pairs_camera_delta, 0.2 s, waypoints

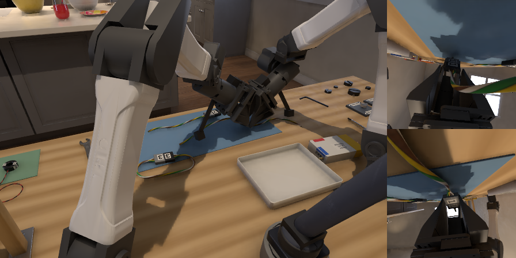R 167 -23 750, -71 70 8, 43 52 -74, 31. L 139 -30 729, 76 28 58, -40 -51 76, 47. Camera 425, 0 -83 -56

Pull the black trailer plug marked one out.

R: position x=+1 y=+1 z=+0 rotation rx=+0.5 ry=-0.7 rz=-0.2 grip=-10 | L: position x=+0 y=+2 z=+1 rotation rx=+1.3 ry=-1.0 rz=-1.0 grip=-26
